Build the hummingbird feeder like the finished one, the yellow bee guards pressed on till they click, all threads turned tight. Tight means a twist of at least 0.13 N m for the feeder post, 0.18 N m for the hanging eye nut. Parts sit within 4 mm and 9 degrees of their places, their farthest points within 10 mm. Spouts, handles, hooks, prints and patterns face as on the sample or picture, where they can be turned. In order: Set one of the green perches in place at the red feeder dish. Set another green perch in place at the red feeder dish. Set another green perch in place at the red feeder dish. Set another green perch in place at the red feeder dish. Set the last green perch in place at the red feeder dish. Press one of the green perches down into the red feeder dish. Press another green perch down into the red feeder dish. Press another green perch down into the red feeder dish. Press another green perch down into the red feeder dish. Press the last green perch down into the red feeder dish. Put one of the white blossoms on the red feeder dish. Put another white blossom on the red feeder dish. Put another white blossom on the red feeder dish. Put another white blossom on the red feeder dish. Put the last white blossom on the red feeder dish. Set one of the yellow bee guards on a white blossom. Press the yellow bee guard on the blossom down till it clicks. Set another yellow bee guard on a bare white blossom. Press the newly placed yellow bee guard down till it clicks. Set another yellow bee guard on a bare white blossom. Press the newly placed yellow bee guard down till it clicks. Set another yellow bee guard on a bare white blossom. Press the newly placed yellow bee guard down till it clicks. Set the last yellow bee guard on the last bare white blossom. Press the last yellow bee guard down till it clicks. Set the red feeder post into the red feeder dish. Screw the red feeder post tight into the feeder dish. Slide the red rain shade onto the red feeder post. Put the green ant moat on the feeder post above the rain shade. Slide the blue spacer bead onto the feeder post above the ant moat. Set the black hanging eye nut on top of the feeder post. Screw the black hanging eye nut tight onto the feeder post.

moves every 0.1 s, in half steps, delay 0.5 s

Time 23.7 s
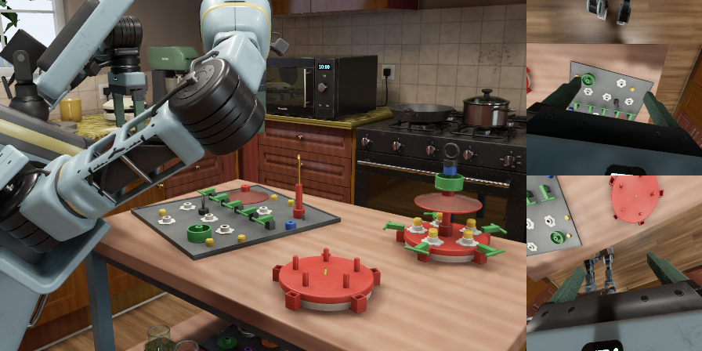C514 R489536489500600500559500419110e486517420 L422546553500600501441499581110e371512605

hold
R500494500 L500494500e505504502
R498480499e496482498 L498480499e515504505
R496462498501500498500e495464498 L499464497501500498500e518496504
R496448498e492454499 L497450497e518484499
R499440497501500498500e491450500 L496442498e515476496
R499444497e491452500 L498446499501500498500e507470494
R498452499e492454499 L500452500e501466494
R498456499500500500500e492456499 L498456499e500466491
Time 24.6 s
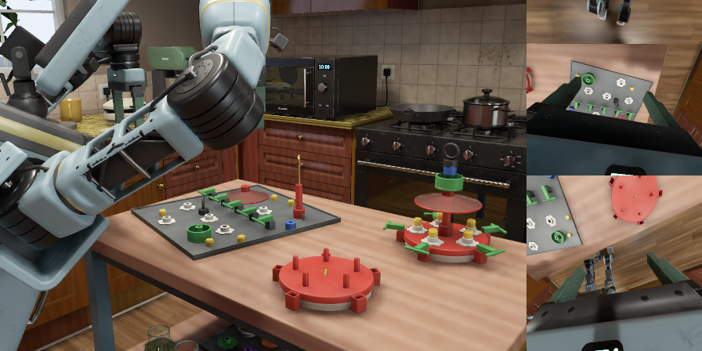C514 R489533489500600500559500419110e486516420 L421542552500600501441499581110e372512605

R500458500e490456498 L500458500e498466490
R502462501e489458500 L502462501e499470488
R504474502499500502500e489464500 L504472502499500502500e498478490
R507492505e493476501 L505490502498500504500e501494494
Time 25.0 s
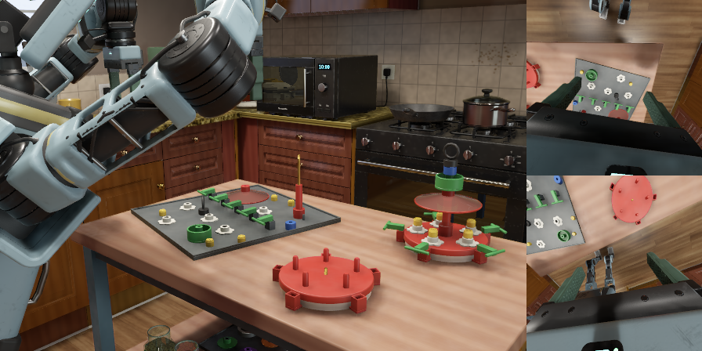C514 R488520488501600501559500419110e484505420 L421530552502600502441500581110e375507605

R507506505498500504500 L505504504e508510497
L503504503499500502500
R502502501
hold
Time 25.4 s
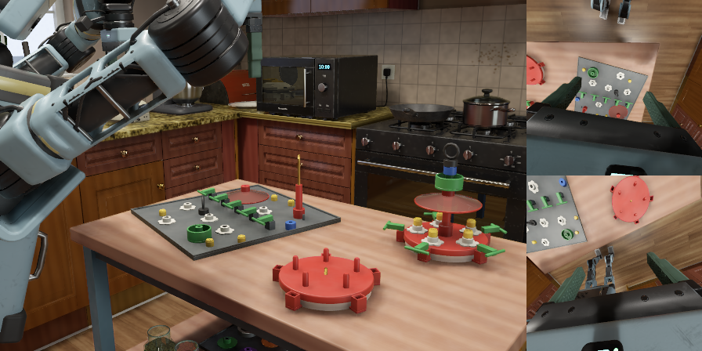C514 R488511488501600501559500419110e482495420 L421521552501600502441499581110e374500603

hold
B501499498
B502495489
L503500499 B505489477
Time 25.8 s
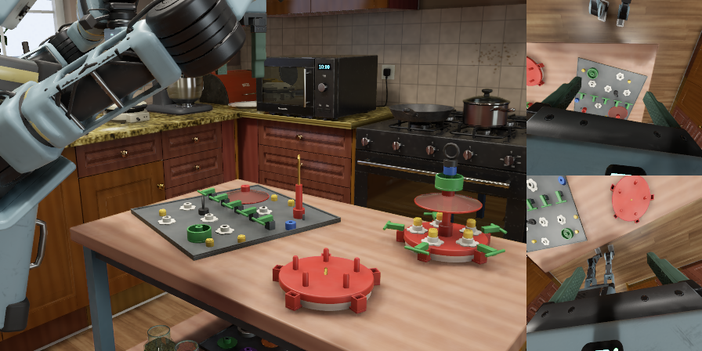C514 R490512489499600500559500419110e481492420 L422522553499600500441499581110e375501602

B508482464
B511476452
R504500495500500500500 B513471442
B514467435
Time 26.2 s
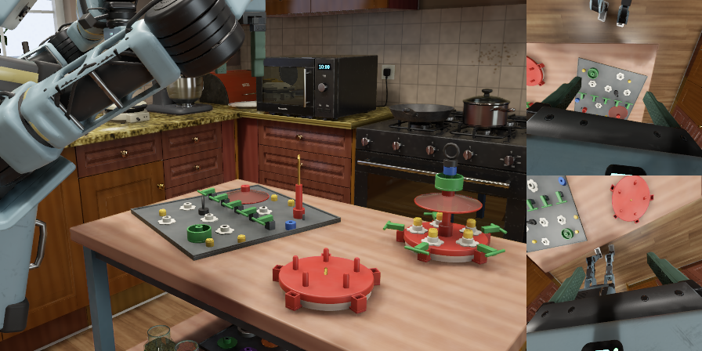C514 R490512489499600500559500419110e481492420 L422521552499600501441499581110e375501602

B514465429
B515464427
B515464427
B515465429
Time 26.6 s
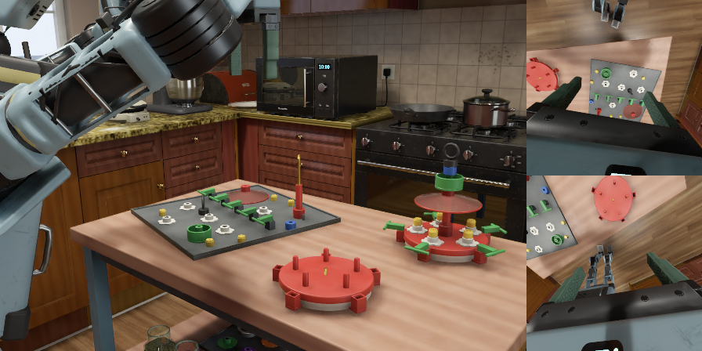C514 R498512469499600500549500413110e481492405 L438521540499600501451499587110e394501596

B514467433
B512471441
B510475450
B508481461
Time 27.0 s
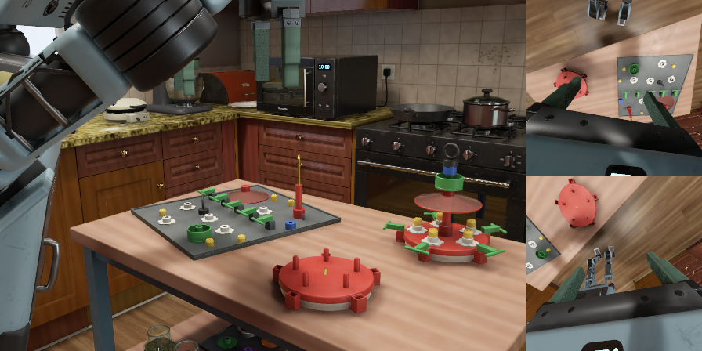C514 R506511432499600500529500404110e476492374 L463521514500600501471499596110e431501579

B506487473
B503494487
hold
hold
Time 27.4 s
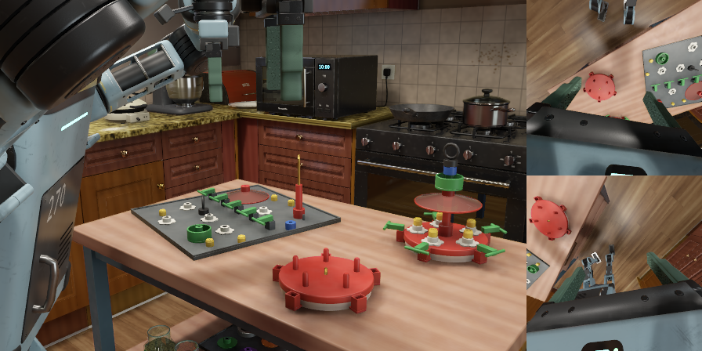C514 R507512397499600500510500401110e466492345 L480521486499600501490499599110e462500555

hold
hold
R502502496
hold
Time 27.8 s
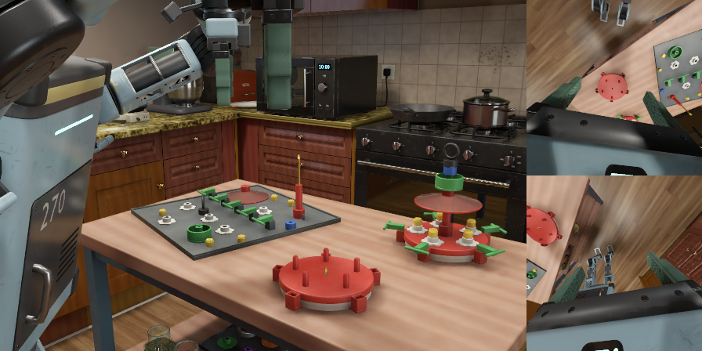C514 R505512385499600500503500400110e459492333 L485521476500600501497499600110e474500543

hold
L498502504
L498508514500498500500e489496519
L495516531500496500500e475490541
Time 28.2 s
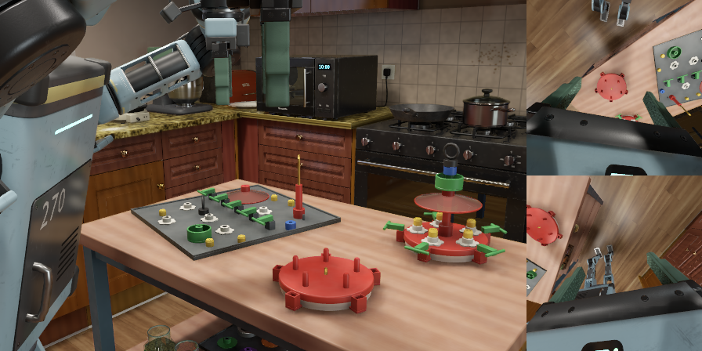C514 R505511386499600500504500400110e459492334 L484521477500600501496499600110e473500544

L489528559500494500500e453486571
L486538581500492500500e434484589
L485544594500490500500e425494596
L483548598500490500500e429518591
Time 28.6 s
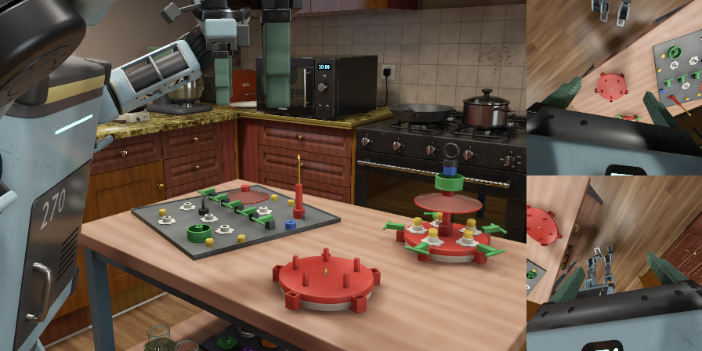C514 R505512386499600500504500400110e459492334 L484522477500600501496499600110e473501544

L484546596500490500500e435538583
L484546596500490500500e436550577
L484546596500490500500e431548568
L482550595500490500500
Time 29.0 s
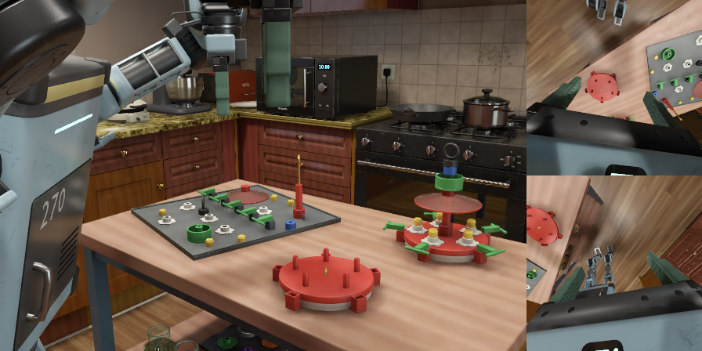C514 R505512386499600500504500400110e459492334 L482528491500600501491499600110e464498557

L484546596500490500500
L484548596502490501460
L484548596502490501460
L484548596500490500460
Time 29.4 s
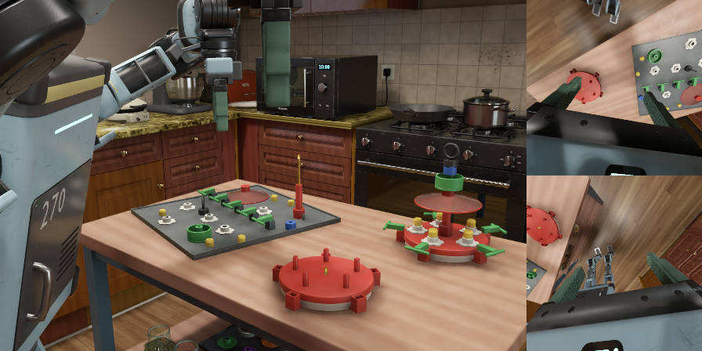C514 R505512386499600500504500400110e459492334 L478539511500600500484500599110e449505576

L483548598500490500460
L483548598503490499460
L484546596503490499463
L484548596500490500500
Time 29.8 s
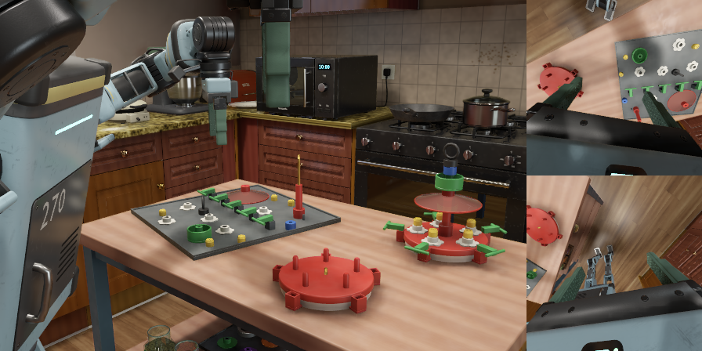C514 R505511386500600500504500400110e459492334 L474550532500600500476500597100e432516588

L486548596500490500500
L484548596503490499500
L484548596503490499500e444522499
L483548598500490500500
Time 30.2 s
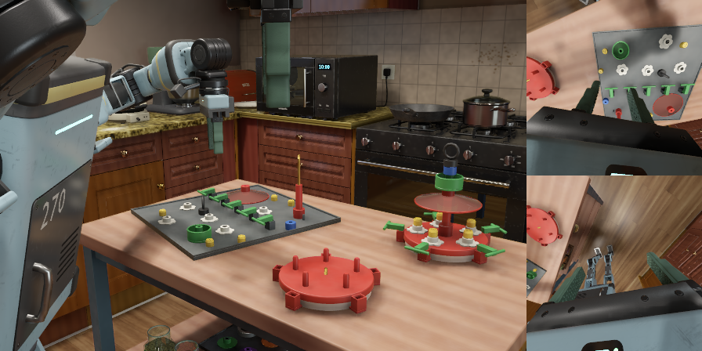C514 R505512386499600500504500400110e459492334 L470560553500600500469500595042e413526594

L486548596500490500500
L483548598502490501500
L483548598503490499500
L484548596501490498500e482508496
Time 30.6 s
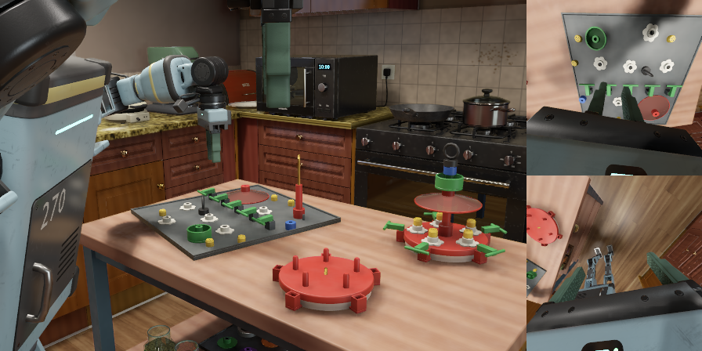C514 R505512386499600500504500400110e459492334 L467571573499600500462499592027e397531595

L484548596501490498500e490510498
L484546596502490501500
L485544594502490501500
L485544588502490501500
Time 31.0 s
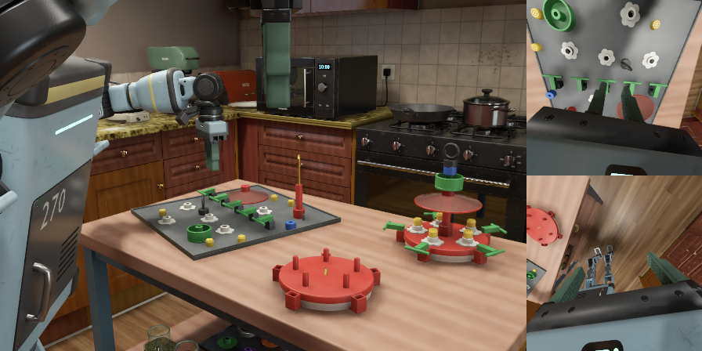C514 R505512386499600500504500400110e459492334 L463581594499600500455500589027e388534594

L491532566503492499500
L494522543
L498510519501498498500
L500502504
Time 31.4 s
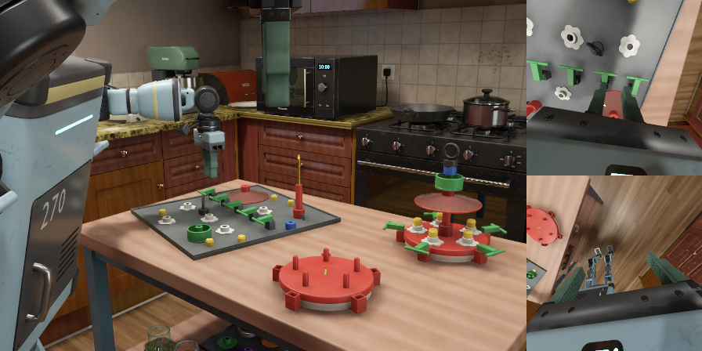C514 R505511386500600500504500400110e459492334 L459591615499600499449500586027e386535593

hold
hold
L501520498
L502538496499498502500
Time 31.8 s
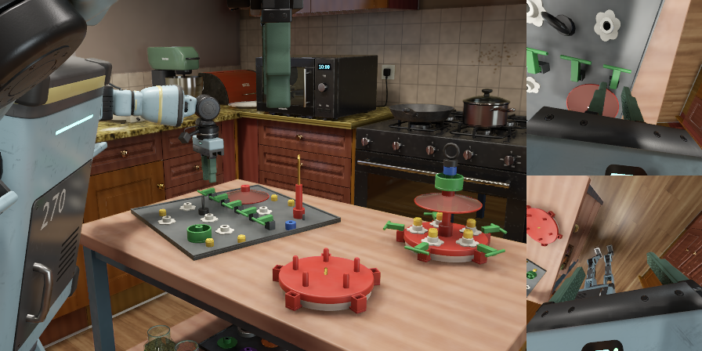C514 R505512386499600500504500400110e459492334 L457598628499600500445500583027e389534594

L500536496
L501524498
L500514500
L498510499
hold
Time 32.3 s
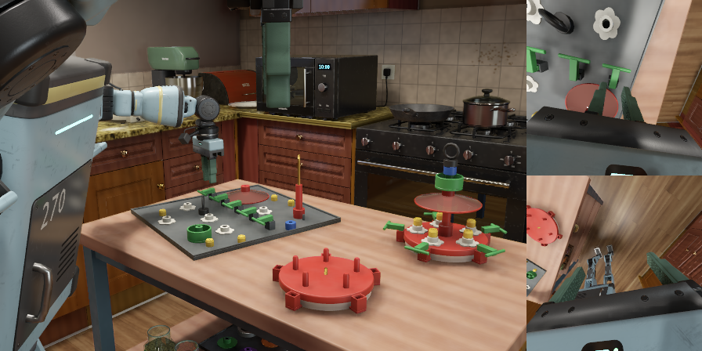C514 R505511386500600500504500400110e459492334 L457599628500600500444500583027e389534594

hold
L500500500500500500473
hold
hold
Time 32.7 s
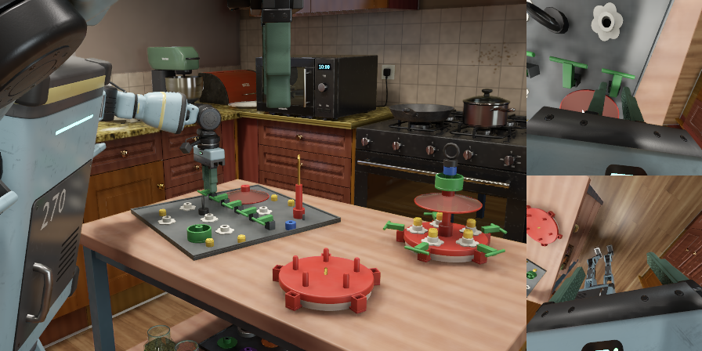C514 R505512386499600500504500400110e459492334 L457605627499600500444500583027e391534594

hold
hold
hold
L500486500
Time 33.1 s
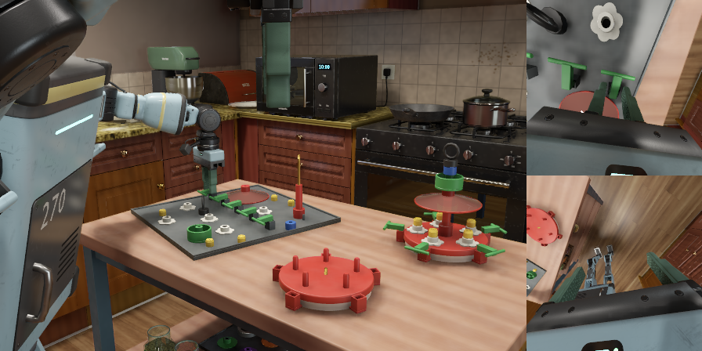C514 R505512386499600500504500400110e459492334 L457606627499600500444500583022e391534594

L502468501e492506499
L503446499500502500500
L505430493500504500500
L512434479500510500500
L522452464500520500500
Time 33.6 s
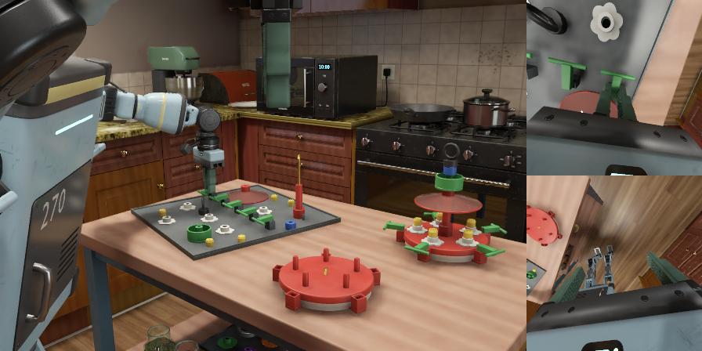C514 R505512386499600500504500400110e459492334 L457606627499600500444500583012e391534594

L533470449500530500500
L541484437500534500500
L543494432502536501500
L543500432502538501500
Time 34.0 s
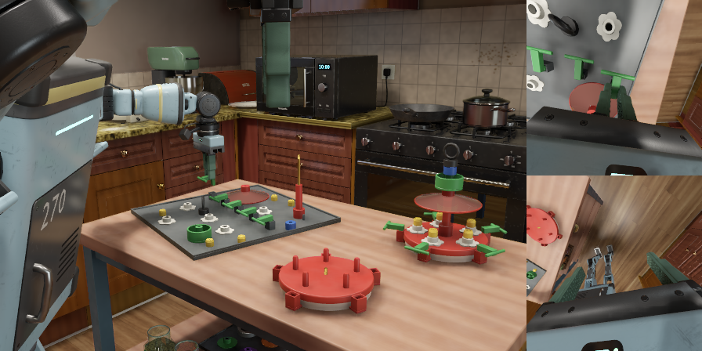C514 R505511386500600500504500400110e459492334 L458593626499600500445500584012e389534594

L543502432500538500500
L543502432500538500500
L543502432500538500500
L541502431500538500500
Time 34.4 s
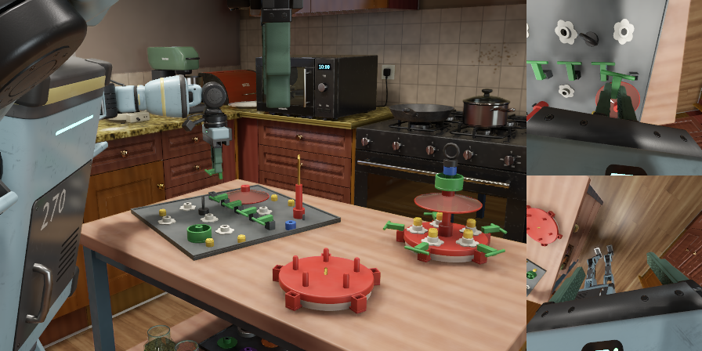C514 R505512386499600500504500400110e459492334 L465588615499600501465499594012e391533594

L541502431502538501500
L542502433502538501500
L542502433500538500500
L543502432500538500500
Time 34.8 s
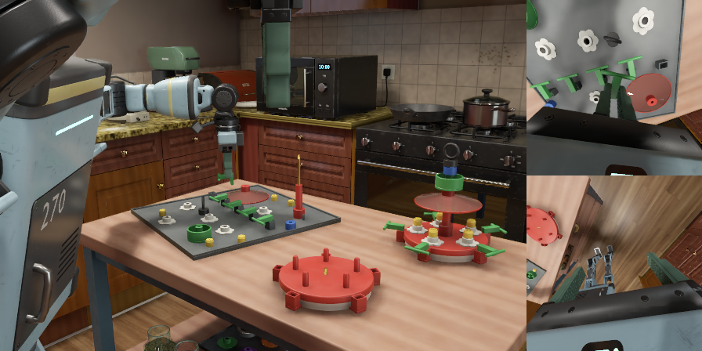C514 R505512386499600500504500400110e460492334 L474588600499600502493498600012e397532595

L543502432502538501500e555488494
L541502433502538501500e559486489
L542500433502536501500e560486487
L541506433502536501500
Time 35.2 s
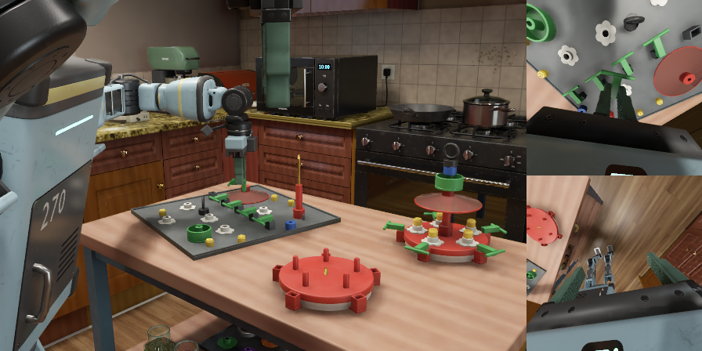C514 R505512386499600500504500400110e460492334 L484588586499600503522497598012e407531595

L543502432502538501500
L543500432500538500500
L541502433501538503500
L541502433501538503500
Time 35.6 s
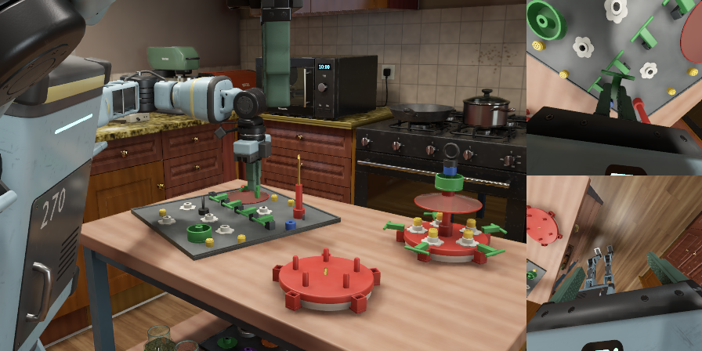C514 R505511386500600500504500400110e459492334 L493589571500600504549496587012e419529593

L543502432502538501500
L543502432502538501500
L542502433502536501500e562492459
L542504433502536501500e559490456
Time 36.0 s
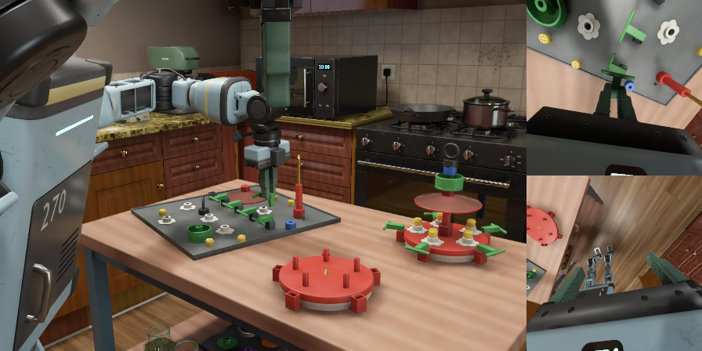C514 R505511386500600500504500400110e460492334 L502589556500600505571496570012e433527589

L542502433502538501500
L541502433501538503500
L542502433501538503500
L543502432502538501500
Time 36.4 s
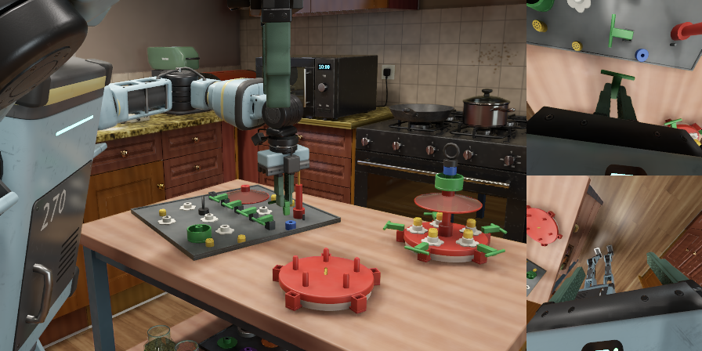C514 R505512386499600500504500400110e460492334 L512590542500600507588497547012e447526582

L540502435502536501500
L538502438502534501500
L530500452502526501500
L520500469502516501500e521494468
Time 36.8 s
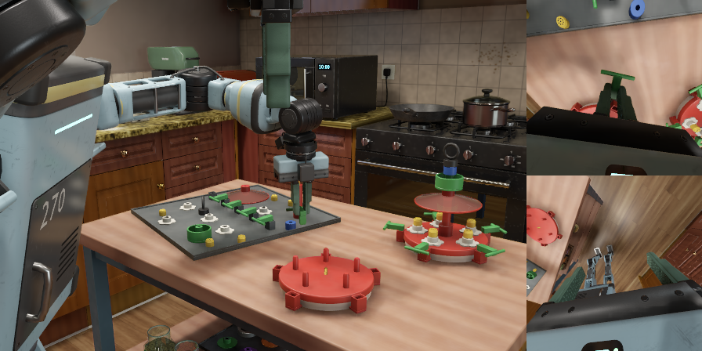C514 R505512386499600500504500400110e459492334 L521590528500600507598498521012e460525572

L510500487500508500500
hold
hold
L499500502
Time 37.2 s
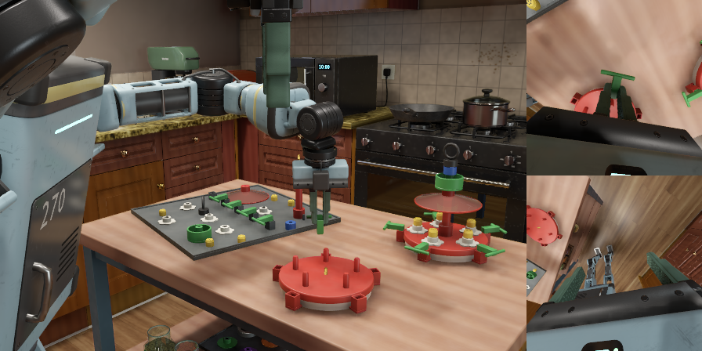C514 R505512386499600500504500400110e459492334 L530591514501600509600500495012e470526560

hold
L500508500
L503522499502498501500
L503532499
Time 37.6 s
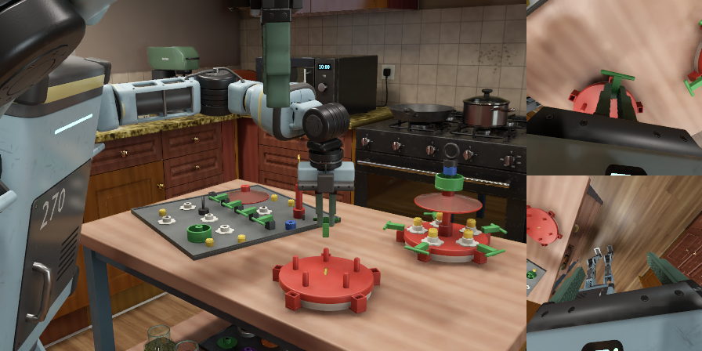C514 R505512386499600500504500400110e459492334 L531591511501600509599500489012e473525555

L500536500
L500530500
L500522500
L500516500
L500512500
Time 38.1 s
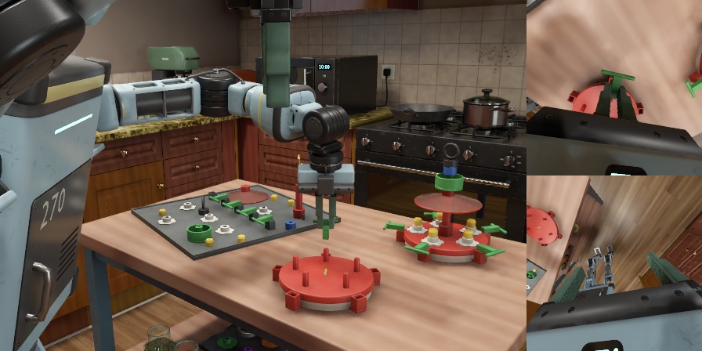C514 R505512386500600500504500400110e459492334 L532593511501600509599500490012e473527555

L500512500
L500512500
L500510500
hold
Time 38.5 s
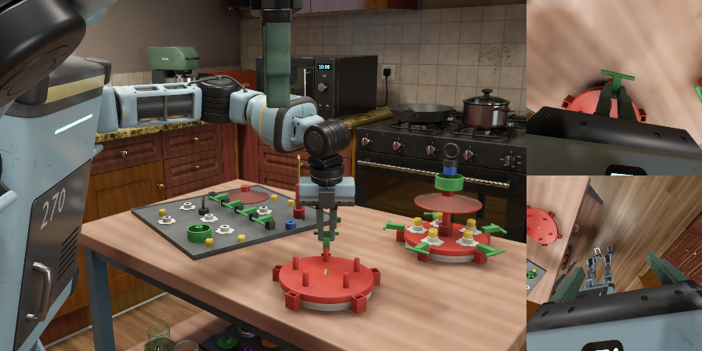C514 R505512386499600500504500400110e459492334 L532599511501600510600500490012e474530554

hold
hold
hold
L500500500500500500510
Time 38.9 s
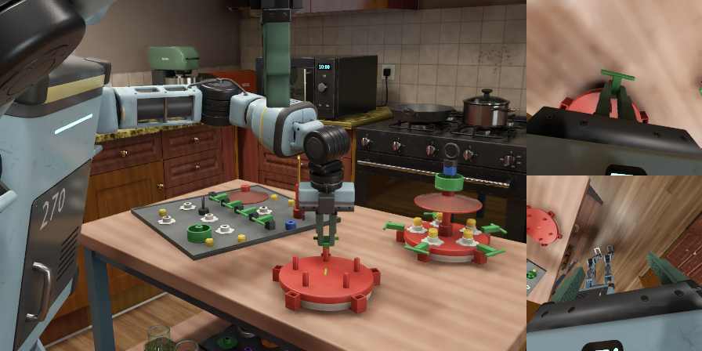C514 R505511386500600500504500400110e459492334 L532602511501600510600500490012e474531554

hold
hold
hold
L499498502
L499486502
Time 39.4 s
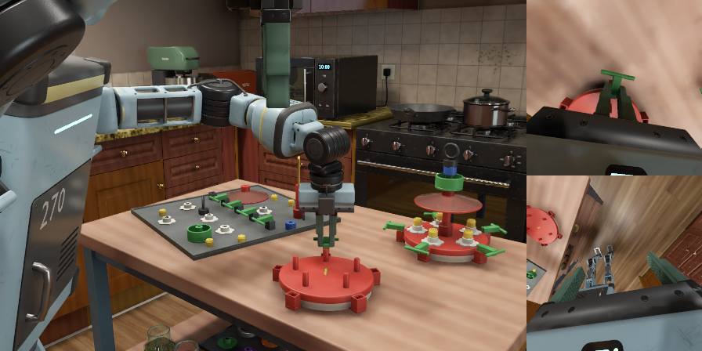C514 R505512386499600500504500400110e459492334 L532602511501600509600500490012e474531554

L498474505500504500500
L487466520499510502500
L476468540498518504500e473478541
L464482561497528503500e459484558
L455498576497536503500e446496568
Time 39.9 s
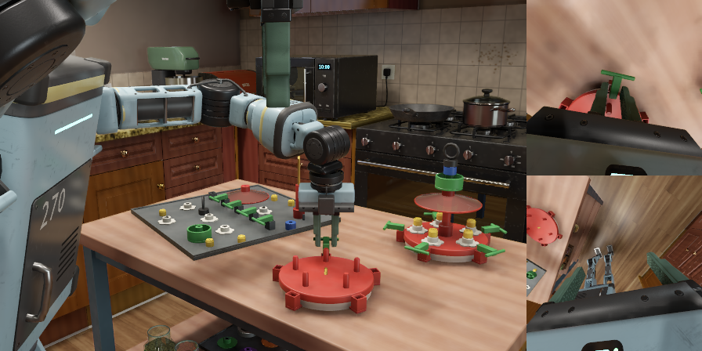C514 R505511386499600500504500400110e459492334 L532602511501600510600500490022e474531554

L452506584497538503500e436502570
L452506584497540503505e434502565
L450508583497540503500
L451506581497538503500
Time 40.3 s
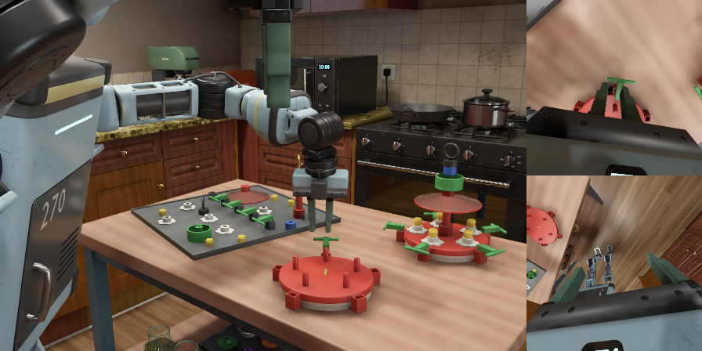C514 R505512386499600500504500400110e459492334 L528595517500600508598501480022e471528559

L453506582497538503500
L452506584497540503500
L453506582497538503500
L455506576497536501500
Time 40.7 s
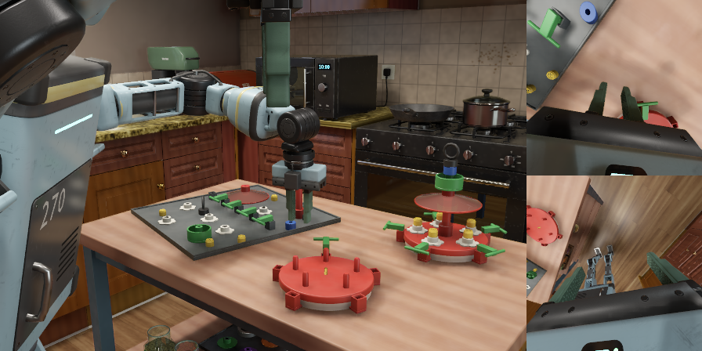C514 R505512386499600500504500400110e459492334 L517596535500600505588502453027e458528574

L465504559497528501500
L477502538497518501500
L490502517499510502500
L498502505
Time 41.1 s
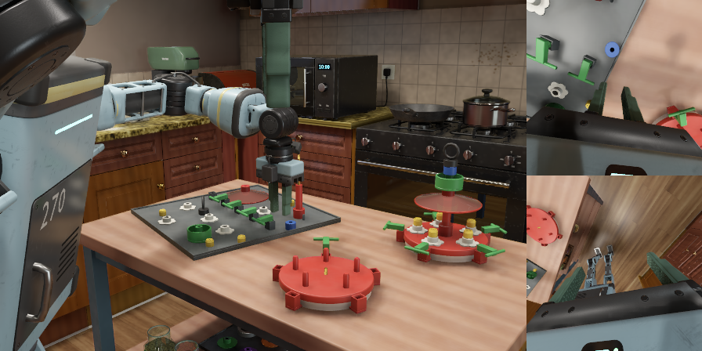C514 R505512386499600500504500400110e459492334 L507597553500600502571502429027e442529585

hold
L500500500
L500502500
L500518500
